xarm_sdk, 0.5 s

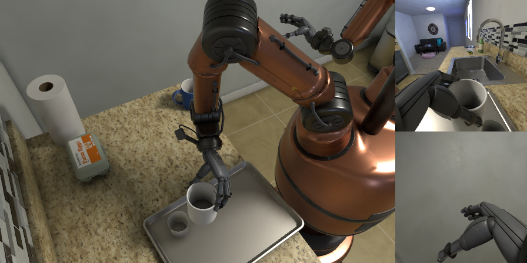R 446 -60 242, 58 81 -10, 81 -56 19, 81, tips 13 -10 103, 18 89 104, 3 90 105, -11 90 102. L 33 487 172, -32 64 -70, 93 36 -9, 74, tips 11 5 104, 17 -83 106, 3 -79 105, -11 -76 102. Camera -300 683 905, 56 -30 -78, -48 -88 0
right.set_servo_cartesian([446.0, -59.5, 241.8, 118.5, -77.6, 116.1])
right.set_gripper_position(850)
right.move_thumb(12.5, -10.3, 103.3)
right.move_index(17.8, 89.0, 104.3)
right.move_middle(3.3, 89.6, 105.3)
right.move_ring(-10.6, 89.9, 102.2)
left.set_servo_cartesian([33.3, 487.3, 172.1, -172.6, -45.3, 105.8])
left.set_gripper_position(780)
left.move_thumb(11.0, 5.5, 104.5)
left.move_index(17.4, -82.8, 105.7)
left.move_middle(3.0, -79.4, 105.4)
left.move_ring(-10.9, -76.3, 101.8)

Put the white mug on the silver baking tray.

right.set_servo_cartesian([445.9, -59.3, 242.0, 118.4, -77.6, 116.2])
left.set_servo_cartesian([-47.3, 496.8, 112.2, -172.6, -45.3, 123.4])
left.set_gripper_position(623)
left.move_thumb(13.1, -27.7, 105.5)
left.move_index(17.1, -65.2, 107.7)
left.move_middle(3.4, -63.2, 103.5)
left.move_ring(-11.0, -71.5, 102.4)
